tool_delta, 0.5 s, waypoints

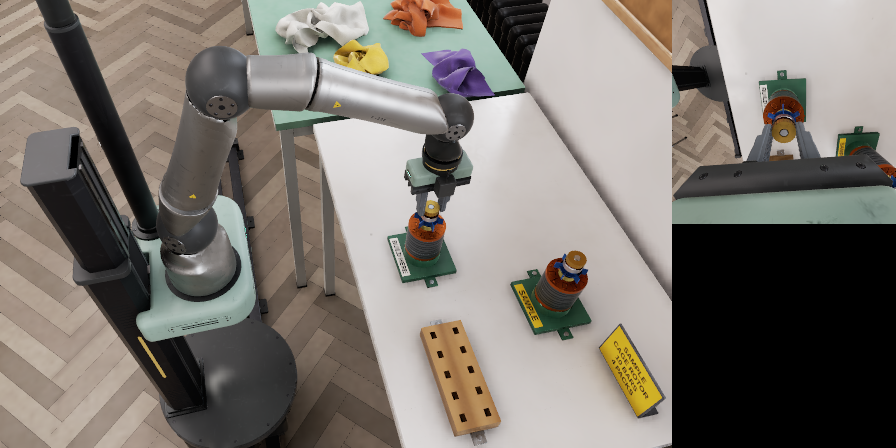R 183 807 671, 0 100 0, 97 0 24, 32. Base. Camera 976, 0 79 61, 100 0 0

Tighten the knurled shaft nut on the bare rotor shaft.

R500499500500500610468 B500500500
